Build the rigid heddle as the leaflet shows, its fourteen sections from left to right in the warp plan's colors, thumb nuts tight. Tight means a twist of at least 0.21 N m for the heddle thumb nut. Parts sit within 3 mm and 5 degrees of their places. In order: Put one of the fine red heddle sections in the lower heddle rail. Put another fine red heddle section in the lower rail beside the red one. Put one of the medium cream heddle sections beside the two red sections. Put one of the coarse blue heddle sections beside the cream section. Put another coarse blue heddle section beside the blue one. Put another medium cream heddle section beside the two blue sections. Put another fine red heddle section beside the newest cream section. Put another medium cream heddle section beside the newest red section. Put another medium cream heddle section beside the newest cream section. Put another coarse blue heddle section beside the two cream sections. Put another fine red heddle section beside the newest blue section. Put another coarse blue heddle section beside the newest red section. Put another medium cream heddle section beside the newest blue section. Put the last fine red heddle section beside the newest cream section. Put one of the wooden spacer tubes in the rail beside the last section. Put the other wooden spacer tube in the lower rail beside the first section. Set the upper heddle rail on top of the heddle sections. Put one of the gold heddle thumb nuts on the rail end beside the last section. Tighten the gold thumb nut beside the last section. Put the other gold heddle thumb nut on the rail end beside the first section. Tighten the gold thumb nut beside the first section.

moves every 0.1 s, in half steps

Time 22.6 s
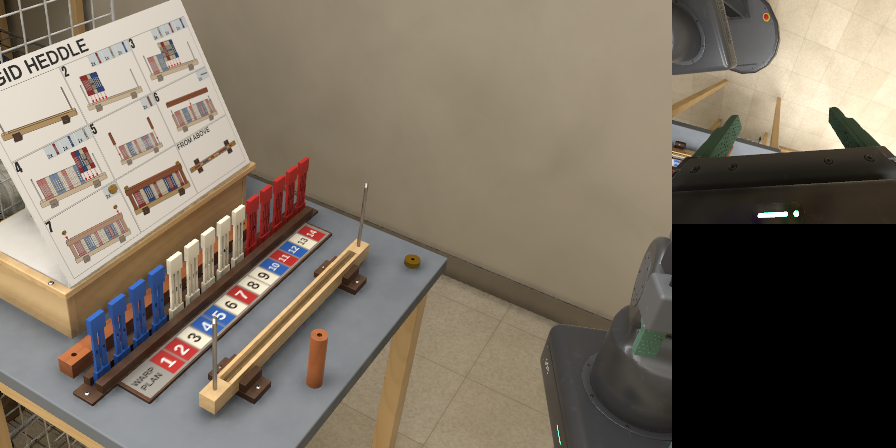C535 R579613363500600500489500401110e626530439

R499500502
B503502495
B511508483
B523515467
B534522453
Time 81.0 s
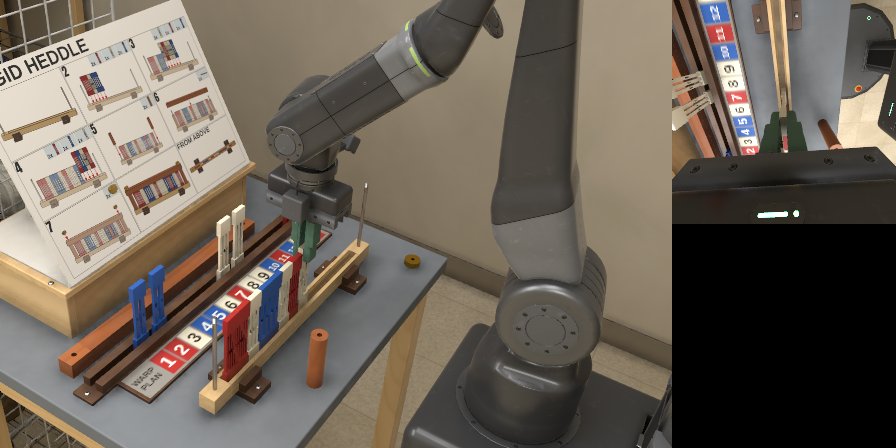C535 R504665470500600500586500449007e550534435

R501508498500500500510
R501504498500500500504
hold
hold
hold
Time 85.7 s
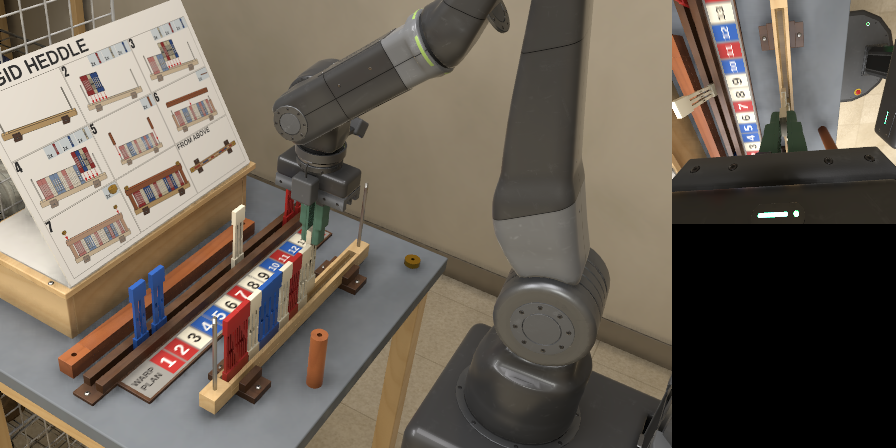C535 R507661476500600500586500449007e553534436

hold
hold
hold
R500506500
R500512500
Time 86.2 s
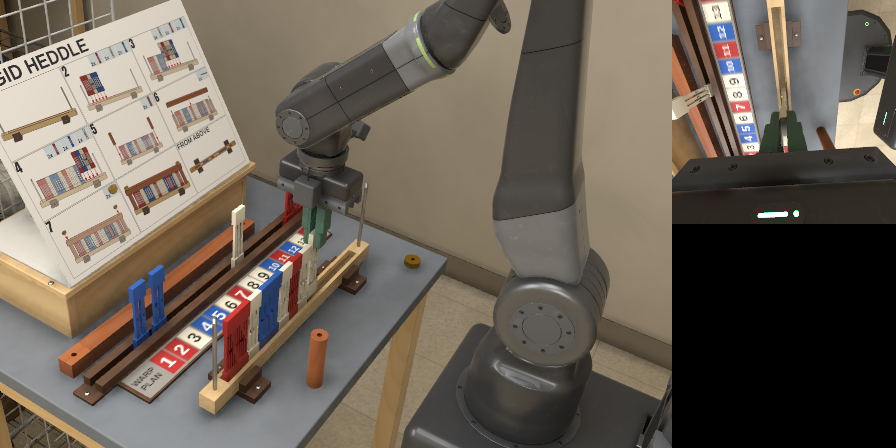C535 R507662475500600500586500449007e553534436

R499516497
R499518497
R499514497
R501508498500500500510
R501504498500500500504
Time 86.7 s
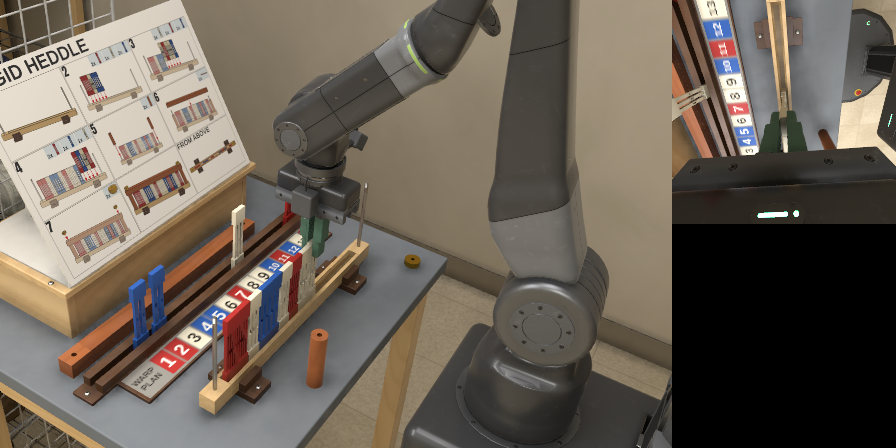C535 R507666475500600500586500449007e550535437

hold
hold
hold
hold
hold
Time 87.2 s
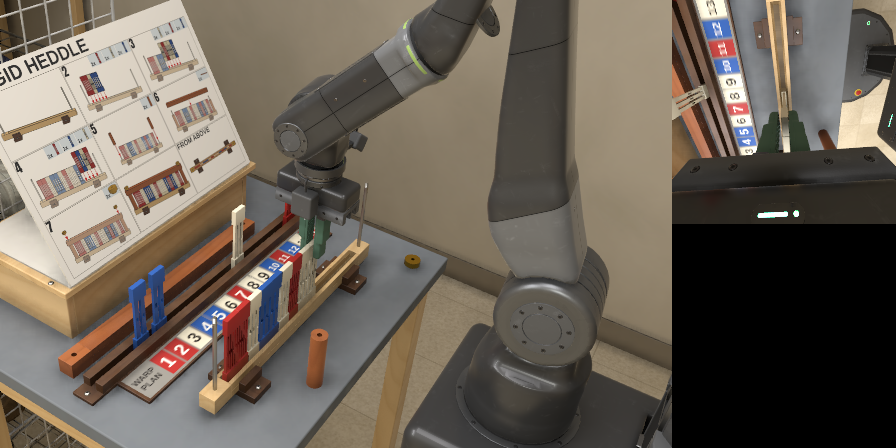C535 R507666475500600500586500449011e549535437

hold
R501480498
R501460498
R503452499
R496458498500500500511
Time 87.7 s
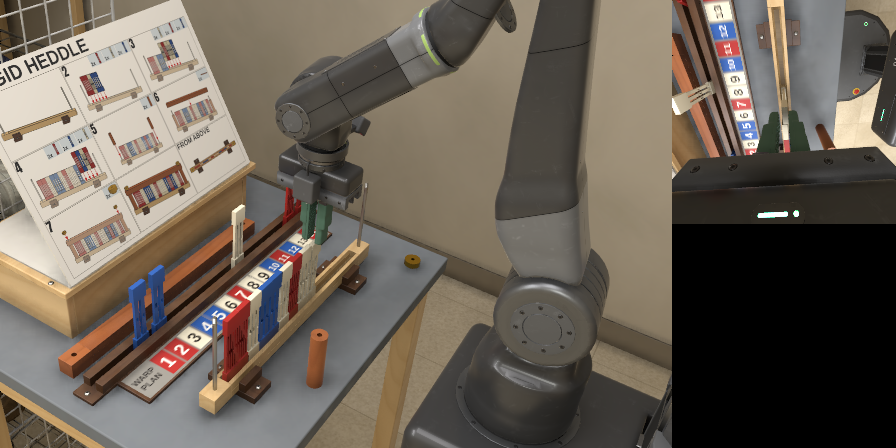C535 R507660475500600500586500449011e555533435

R467474485
R434492471
R413502463500500500500
R406504459
R405506458
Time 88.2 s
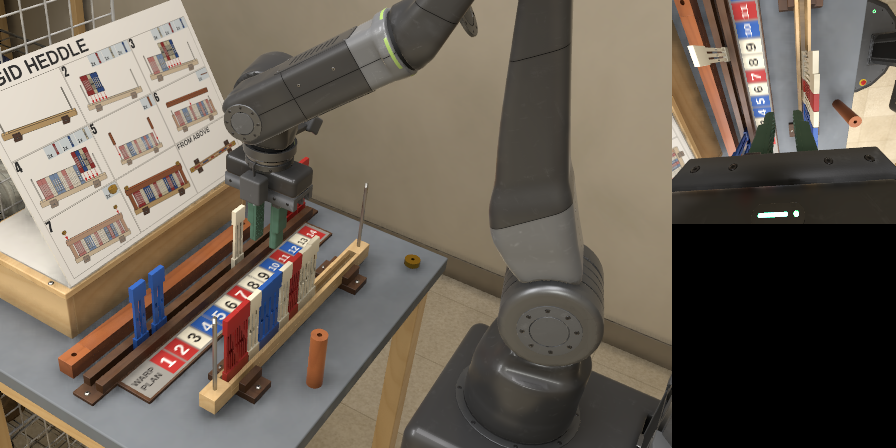C535 R487657466501600500586500449022e548535433

R405506456
R405504456
R405504458
R405506458
R406506459
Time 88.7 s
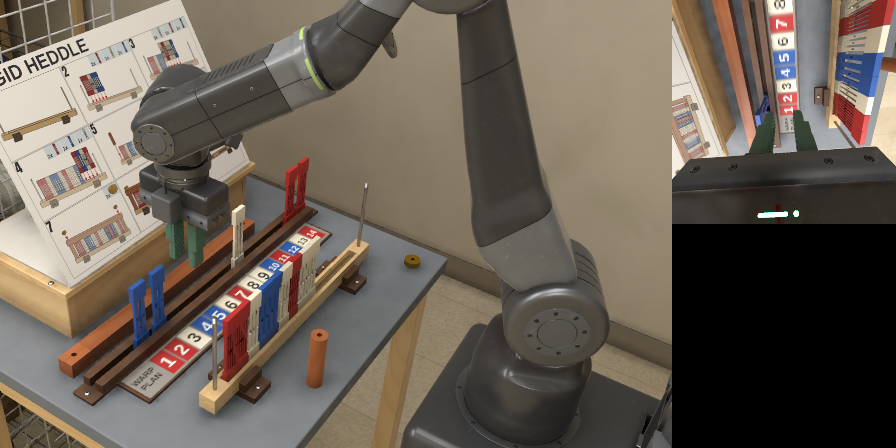C535 R461659455501600500586499449022e531541430

R418506463
R433512468
R458528481
R479544492
R495548497
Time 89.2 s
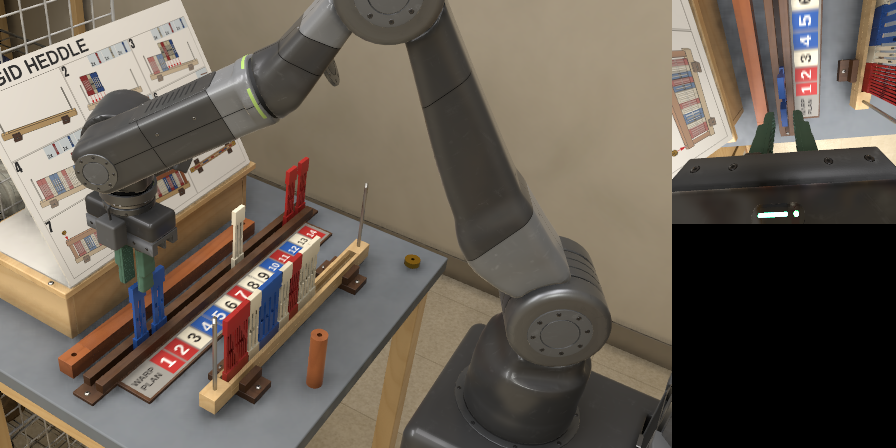C535 R448666449501600500586499449022e517549428

R501540498
R503522499
hold
hold
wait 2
R504498502
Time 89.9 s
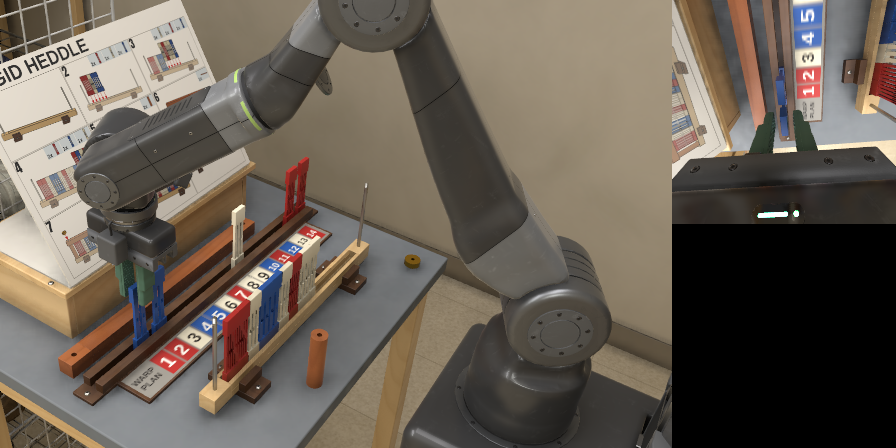C535 R448671449500600500586500449022e514551428

hold
hold
hold
R502498501500500500478
hold
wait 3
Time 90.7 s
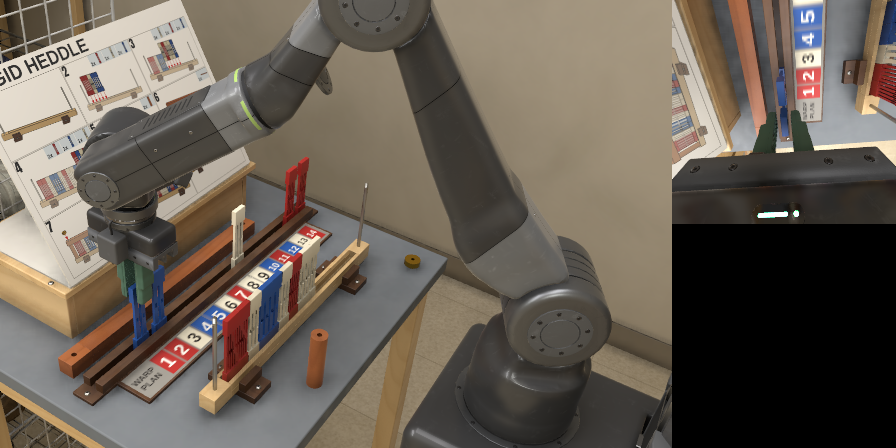C535 R448671449500600500586500449017e514551428

hold
hold
hold
R504488500
R504468500
R505454498
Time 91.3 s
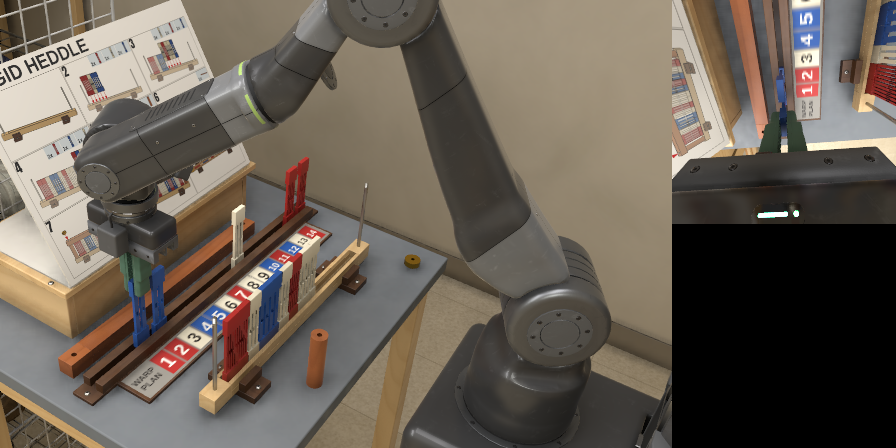C535 R448666449500600500586500449007e516549428

R513448493
R528458489
R548474489
R563488503
R575496529
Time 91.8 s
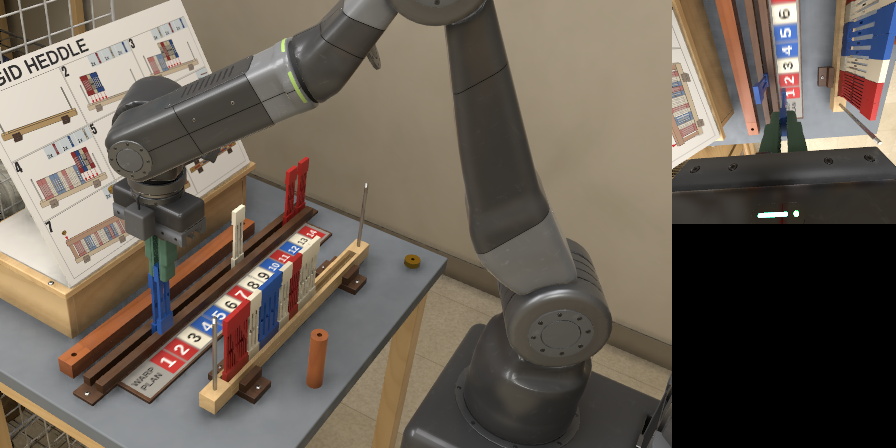C535 R459659449500600500586500449007e527543427

R580498554
R582498569
R582498573
R582498573
R580498572
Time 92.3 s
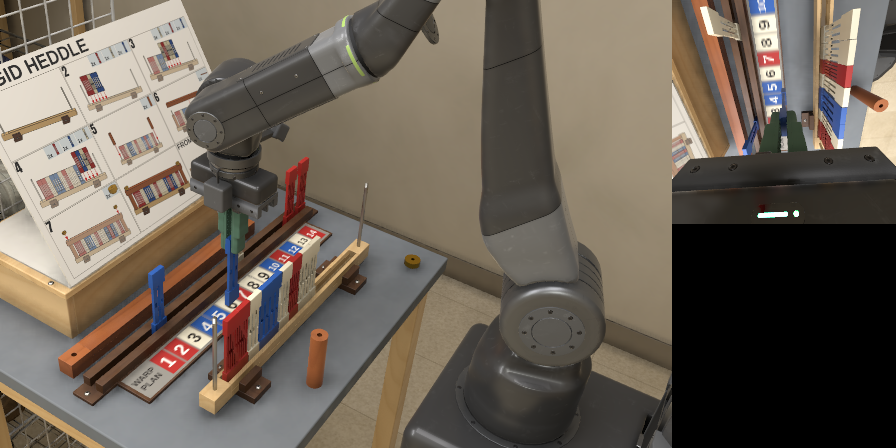C535 R481659467500600500586500449007e539538434

R580498572
R580500572
R580500568
R577502551
R575506525
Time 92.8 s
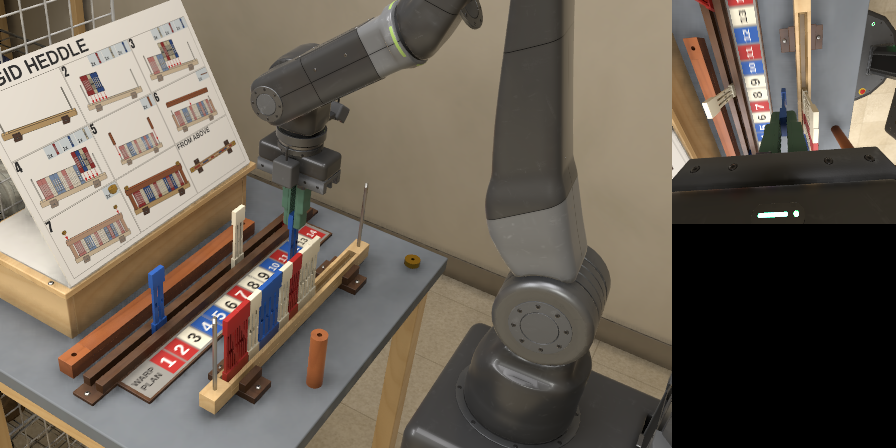C535 R502660483500600500586500449007e549535439

R565510500
R550508485
R531506484
R513502491
hold
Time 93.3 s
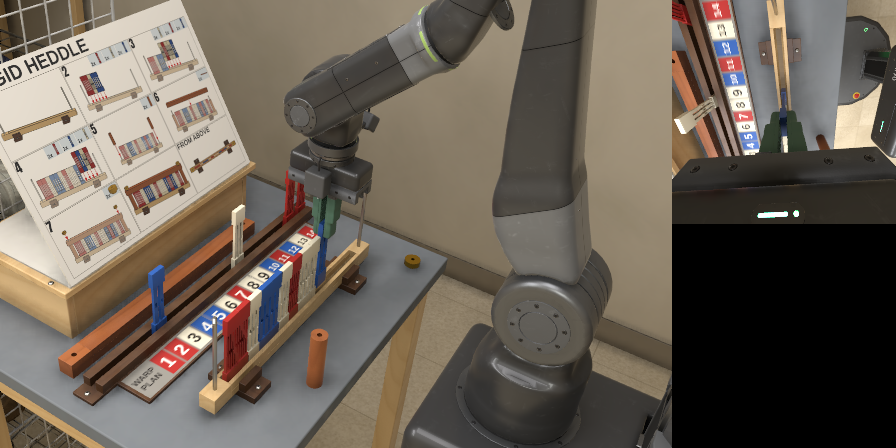C535 R511661481500600500586500449007e554534437

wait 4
R499500497
hold
hold
hold
R500506500
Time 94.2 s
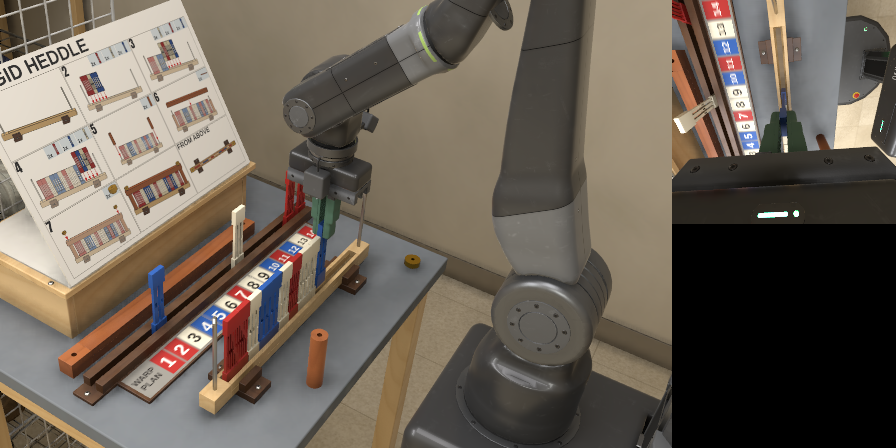C535 R511661481500600500586500449007e554534437

R500514500
R501518498
R499518497
R499514497
R499508497500500500510
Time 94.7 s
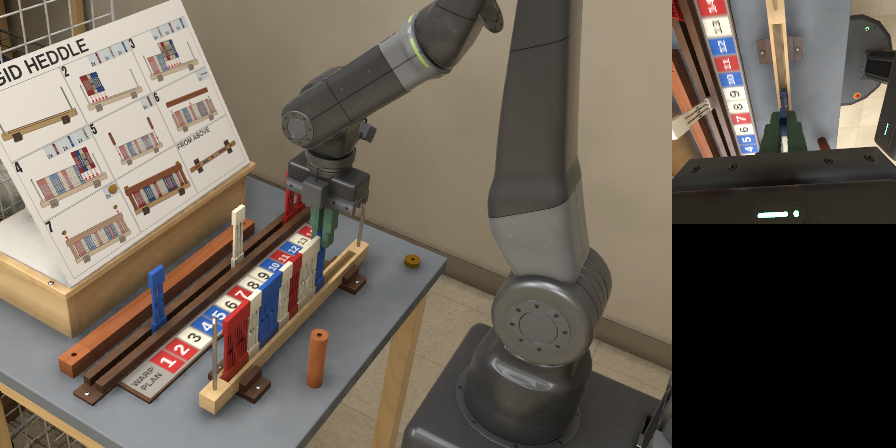C535 R510666480500600500586500449007e551535439

R501504498502500501504
hold
hold
hold
hold
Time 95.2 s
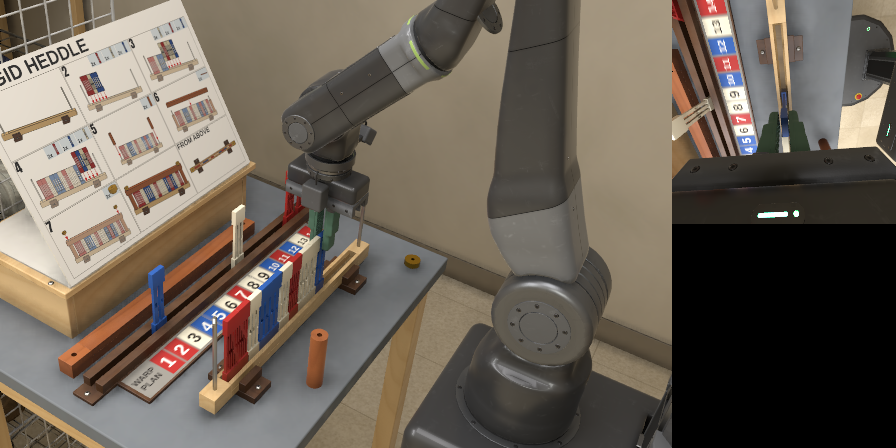C535 R510666480500600501586500449011e550535439

hold
hold
hold
hold
R501480498
